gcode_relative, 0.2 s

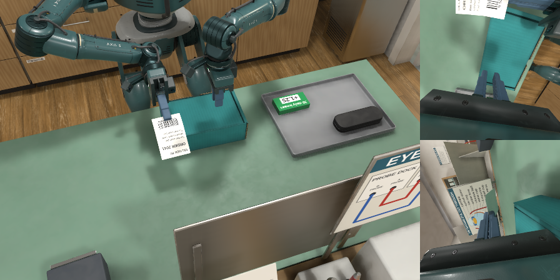R 539 -111 141, 98 -3 -21, -21 0 -98, 0. L 543 29 165, 3 -1 -100, -100 6 -3, 14. Base. Camera 1222 -232 926, -58 20 -79, 33 94 0

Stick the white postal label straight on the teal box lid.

T1 G91 G1 X-27.6 Y35.2 Z-1.1 A0.0 B0.1 C-0.4 S0.3
